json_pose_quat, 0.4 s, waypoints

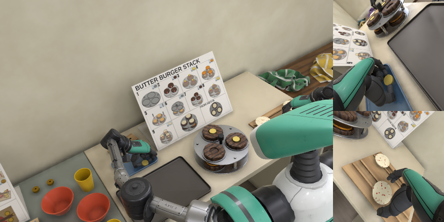R 436 -381 47, 0 0 -100, 91 42 0, 80, tips 15 -1 124, 23 94 126, 6 94 126, -10 40 66, -21 39 59. L 608 266 0, 0 0 -100, 0 100 0, 14, tips 17 -25 106, 17 -66 107, 6 -44 74, -10 -40 66, -21 -39 60. Base. Camera -290 501 1038, 71 -29 -64, -46 -88 -11
{"right": {"position": [0.436, -0.381, 0.047], "rotation": [0.001, 0.540, 0.841, -0.002], "gripper": 0.080, "thumb": [0.015, -0.001, 0.124], "index": [0.023, 0.094, 0.126], "middle": [0.006, 0.094, 0.126], "ring": [-0.010, 0.040, 0.066], "little": [-0.021, 0.039, 0.059]}, "left": {"position": [0.608, 0.266, 0.000], "rotation": [0.002, 0.002, 1.000, -0.002], "gripper": 0.014, "thumb": [0.017, -0.025, 0.106], "index": [0.017, -0.066, 0.107], "middle": [0.006, -0.044, 0.074], "ring": [-0.010, -0.040, 0.066], "little": [-0.021, -0.039, 0.060]}, "base": [0.000, 0.000, 0.000]}

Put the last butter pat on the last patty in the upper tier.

{"right": {"position": [0.436, -0.380, 0.047], "gripper": 0.079, "index": [0.024, 0.094, 0.126], "middle": [0.006, 0.093, 0.125], "ring": [-0.010, 0.040, 0.065], "little": [-0.021, 0.039, 0.060]}, "left": {"position": [0.608, 0.266, 0.005], "rotation": [0.003, -0.004, 1.000, -0.002], "gripper": 0.000, "thumb": [0.018, -0.031, 0.105], "index": [0.019, -0.060, 0.106], "middle": [0.006, -0.044, 0.069], "ring": [-0.010, -0.040, 0.061], "little": [-0.020, -0.040, 0.055]}}
